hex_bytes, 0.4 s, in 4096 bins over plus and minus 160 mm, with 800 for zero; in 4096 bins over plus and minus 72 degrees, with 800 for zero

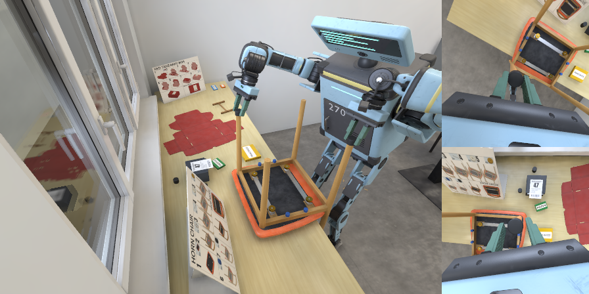R 46 524 905, -33 93 -19, -49 0 87, 43. L 424 516 657, -24 96 -14, -50 0 87, 29. Base. Camera 945, -4 62 78, 100 6 0

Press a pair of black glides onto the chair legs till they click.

8087FD7FB7FF7538009C0800800800800800800FFF800800800
